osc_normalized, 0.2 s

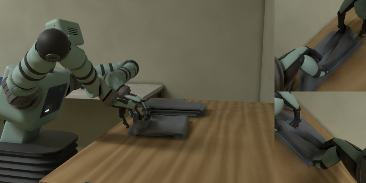R 521 -104 39, 22 14 -97, 97 8 23, 32, tips 13 17 104, 18 62 105, 4 62 105. L 522 32 33, 21 -14 -97, -97 9 -22, 33, tips 13 -17 104, 17 -64 104, 3 -62 105. Base. Camera 745 -1233 325, -18 97 -14, 98 18 0

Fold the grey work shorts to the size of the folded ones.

[-0.045, 0.000, 0.003, -0.008, 0.098, 0.000, 0.23, 0.000, 0.000, 0.000, 0.000, 0.000, 0.000, 0.000, 0.000, 0.000, -0.044, -0.002, 0.001, 0.003, 0.101, 0.001, 0.25, -0.002, -0.023, 0.002, 0.002, -0.018, -0.002, 0.000, 0.000, 0.000, 0.000, 0.000, 0.000]
